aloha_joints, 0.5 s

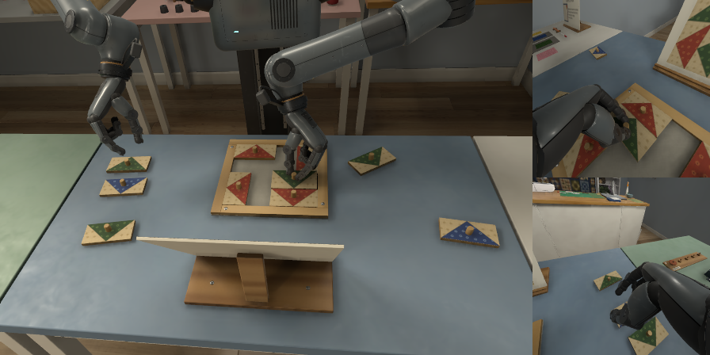R joints 115 119 -121 135 -120 56 -71, 465 -305 131, 30 36 -88, 63 -77 -10, 15, tips 17 24 124, 25 68 125, 6 44 74, -13 40 66. L joints 81 50 -85 115 -124 89 -23, 483 53 34, 25 -33 -91, -45 -87 20, 1, tips 17 -32 124, 24 -55 125, 6 -44 68, -13 -41 60. Torso joints 625. Camera 1103 20 620, -72 -4 -69, 1 100 -7
[1.421, 0.875, -1.487, 2.004, -2.167, 1.546, -0.393, 0.01, 0.017, -0.032, 0.124, 0.024, -0.055, 0.125, 0.006, -0.044, 0.068, -0.013, -0.041, 0.060, 2.003, 2.074, -2.117, 2.352, -2.094, 0.974, -1.245, 0.16, 0.017, 0.024, 0.124, 0.025, 0.068, 0.125, 0.006, 0.044, 0.074, -0.013, 0.040, 0.066, 0.625]

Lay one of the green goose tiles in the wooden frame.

[1.407, 0.868, -1.537, 2.085, -2.351, 1.561, -0.248, 0.00, 0.018, -0.038, 0.122, 0.023, -0.049, 0.123, 0.006, -0.044, 0.068, -0.013, -0.041, 0.060, 2.003, 2.071, -2.117, 2.351, -2.094, 0.974, -1.243, 0.16, 0.016, 0.025, 0.124, 0.026, 0.069, 0.126, 0.006, 0.044, 0.074, -0.013, 0.040, 0.067, 0.625]
